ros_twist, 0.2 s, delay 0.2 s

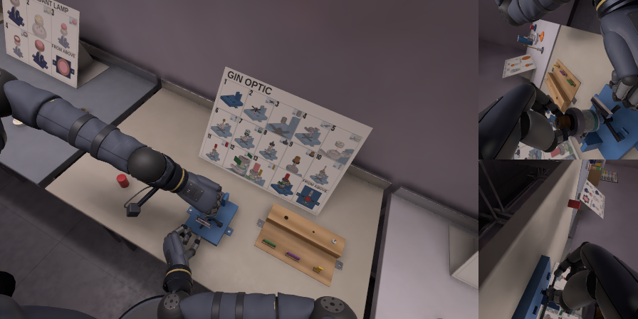R 376 72 930, 86 -6 -50, 7 100 0, 10, tips 15 29 125, 15 64 125, 6 43 74, -10 40 66, -22 39 60. L 452 64 1036, 50 -5 -86, 7 100 -1, 7, tips 17 -30 124, 16 -60 126, 7 -45 63, -10 -43 56, -22 -41 51. Camera 216 -89 1647, 53 22 -82, 53 -84 12

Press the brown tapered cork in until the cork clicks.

right_twist: {linear: {x: 0.048, y: -0.010, z: -0.023}, angular: {x: 0.00, y: 0.00, z: 0.09}}
right_gripper: {position: 0.010}
right_thumb: {thumb_x: 0.000, thumb_y: 0.000, thumb_z: 0.000}
right_index: {index_x: 0.000, index_y: 0.000, index_z: 0.000}
right_middle: {middle_x: 0.000, middle_y: 0.000, middle_z: 0.000}
right_ring: {ring_x: 0.000, ring_y: 0.000, ring_z: 0.000}
right_little: {little_x: 0.000, little_y: 0.000, little_z: 0.000}
left_twist: {linear: {x: 0.000, y: 0.000, z: -0.011}, angular: {x: 0.00, y: 0.00, z: 0.00}}
left_gripper: {position: 0.000}
left_thumb: {thumb_x: 0.000, thumb_y: 0.000, thumb_z: 0.000}
left_index: {index_x: 0.000, index_y: 0.000, index_z: 0.000}
left_middle: {middle_x: 0.000, middle_y: 0.000, middle_z: 0.000}
left_ring: {ring_x: 0.000, ring_y: 0.000, ring_z: 0.000}
left_little: {little_x: 0.000, little_y: 0.000, little_z: 0.000}
